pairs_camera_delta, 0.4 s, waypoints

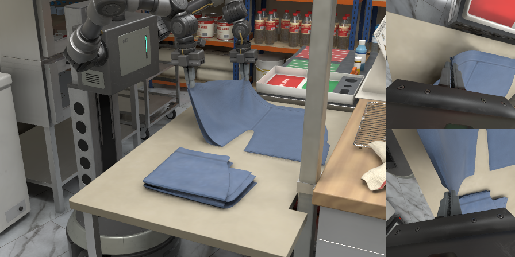R -9 -160 1864, 10 93 36, 90 7 -43, 3. L 223 -218 2231, 10 93 36, 90 7 -43, 5. Base. Camera 1628, -1 -92 -40

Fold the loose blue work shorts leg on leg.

R: position x=+57 y=-25 z=-37 rotation rx=-0.8 ry=+0.5 rz=-1.3 grip=+3 | L: position x=+25 y=-19 z=-17 rotation rx=-0.5 ry=+0.6 rz=-1.2 grip=-5 | base forward=+0 left=+0 turn_left=+0.0
